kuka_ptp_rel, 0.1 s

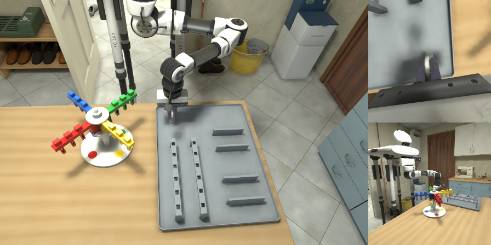R joints -86 87 91 139 93 91 127, 546 88 46, 1 0 -100, -1 -100 0, 7. Torso joints 658. Base. Camera 1158 36 761, -62 11 -78, 10 99 5

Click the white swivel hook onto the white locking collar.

PTP_REL {A1 -0.01, A2 0.44, A3 -1.05, A4 0.06, A5 -1.08, A6 0.35, A7 -0.03}
GRIP(0.0)
